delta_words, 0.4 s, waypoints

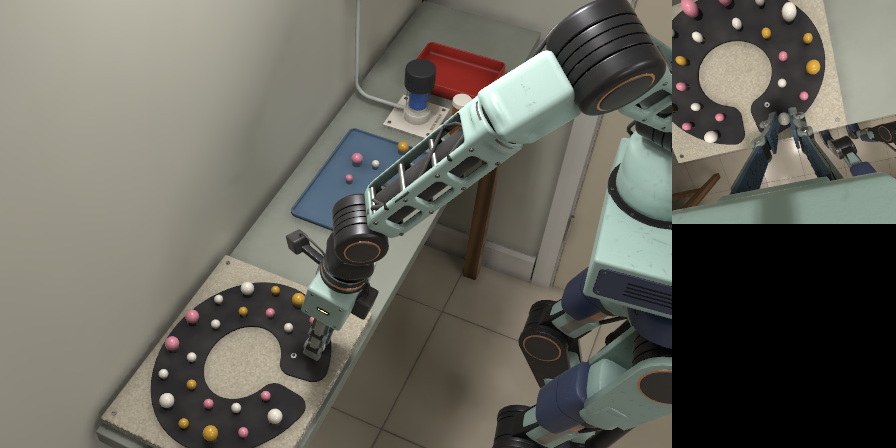R -25 1060 737, -19 98 10, 44 0 90, 19. Base. Camera 1108, 0 74 67, 100 0 0

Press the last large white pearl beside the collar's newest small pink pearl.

R up 3 tipaway 0 open 10 B500500500
